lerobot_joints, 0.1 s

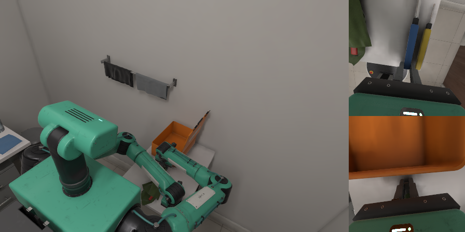R joints 72 18 -95 90 59 -76 74, 606 -7 17, 24 1 -97, 7 -100 0, 13. L joints 69 -9 -99 95 -115 88 -73, 365 -192 26, 6 1 -100, 1 -100 -1, 17. Torso joints 652. Base. Camera -135 -372 1063, 72 34 -61, 49 -86 10
{"right_j1.pos": 71.9, "right_j2.pos": 18.0, "right_j3.pos": -94.7, "right_j4.pos": 90.4, "right_j5.pos": 58.7, "right_j6.pos": -76.0, "right_j7.pos": 73.6, "right_grip.pos": 11, "left_j1.pos": 68.6, "left_j2.pos": -9.2, "left_j3.pos": -99.2, "left_j4.pos": 94.7, "left_j5.pos": -115.0, "left_j6.pos": 87.8, "left_j7.pos": -72.7, "left_grip.pos": 16, "t1.pos": 651.6, "forward.pos": 0.0, "left.pos": 0.0, "turn_left.pos": 0.0}

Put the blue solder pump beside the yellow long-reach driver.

{"right_j1.pos": 71.9, "right_j2.pos": 18.0, "right_j3.pos": -94.7, "right_j4.pos": 90.4, "right_j5.pos": 58.7, "right_j6.pos": -76.0, "right_j7.pos": 73.5, "right_grip.pos": 8, "left_j1.pos": 68.3, "left_j2.pos": -9.2, "left_j3.pos": -99.6, "left_j4.pos": 94.3, "left_j5.pos": -115.4, "left_j6.pos": 87.4, "left_j7.pos": -73.0, "left_grip.pos": 10, "t1.pos": 651.7, "forward.pos": 0.0, "left.pos": -0.2, "turn_left.pos": 0.0}
